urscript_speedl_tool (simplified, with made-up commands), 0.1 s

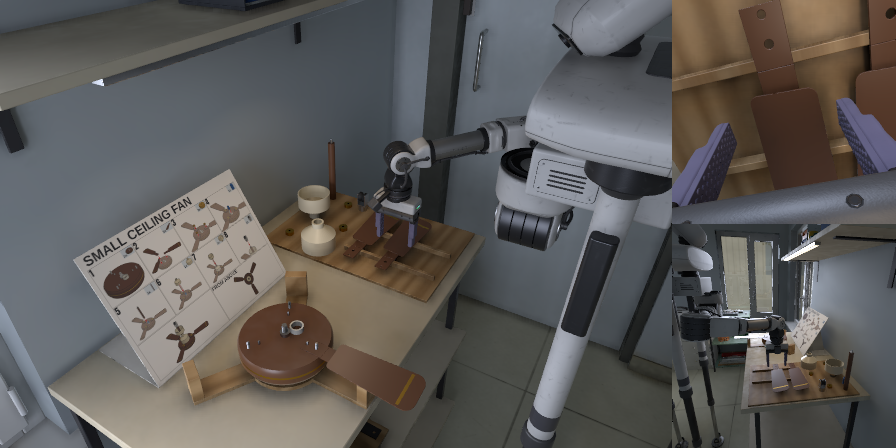R 137 751 1079, 0 100 1, -84 0 54, 79. Base. Camera 1624, -1 55 84, 100 2 0

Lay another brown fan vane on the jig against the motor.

speedl(in_tool([-0.059, 0.004, 0.054, 0.00, 0.00, 0.00]), a=5)
rq_move(73)
set_base([0.000, 0.000, 0.00])
